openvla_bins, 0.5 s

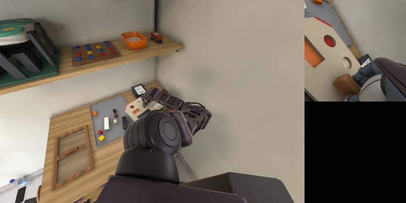R -43 9 772, 15 54 83, -69 -54 48, 11, tips 13 27 104, 20 50 105, 5 50 105, -9 36 47, -18 35 42. Base. Head -83 49. Camera 754, 0 -66 -75

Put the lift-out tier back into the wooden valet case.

178 105 160 129 153 157 0 128 128 128 128 128 128 128 128 128 128 128 128 128 128 128 128 128 128 128 128
